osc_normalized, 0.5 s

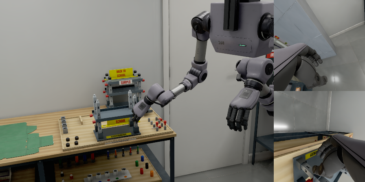R 311 -473 989, -25 -66 -71, 93 6 -37, 30, tips 15 24 124, 22 69 125, 5 69 125, -11 40 66, -27 38 60. L 480 310 1250, 0 1 -100, -100 0 0, 38, tips 15 -21 124, 23 -73 125, 5 -73 125, -13 -74 122, -34 -74 109. Base. Camera 1428 912 1738, -59 -74 -31, -77 63 -4

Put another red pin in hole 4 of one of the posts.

[-0.289, 0.053, -0.154, -0.305, -0.171, -0.424, 0.37, 0.000, 0.000, 0.000, 0.000, 0.000, 0.000, 0.000, 0.000, 0.000, 0.000, 0.000, 0.000, 0.000, 0.000, 0.000, 0.000, 0.000, 0.000, 0.000, 0.000, 0.000, 0.21, 0.000, 0.000, 0.000, 0.000, 0.000, 0.000, 0.000, 0.000, 0.000, 0.000, 0.000, 0.000, 0.000, 0.000, 0.000, 0.000, 0.000, 0.000]
